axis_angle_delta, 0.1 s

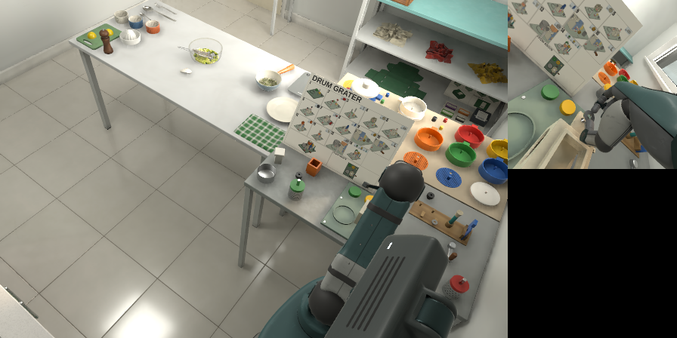R 190 -560 991, 0 0 -100, 20 -98 0, 8, tips 17 30 107, 18 63 108, 6 44 63. Base. Camera 3 425 2150, 41 -48 -78, -69 -72 7

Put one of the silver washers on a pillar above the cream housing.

position: -0.1 -0.1 -0.2; rotation: -0.49 -0.59 -0.64 0.4; gripper: 0.0; thumb: 0.0 0.4 -0.2; index: 0.0 -0.5 -0.2; middle: 0.0 0.0 0.0
base: 0.0 0.0 0.0
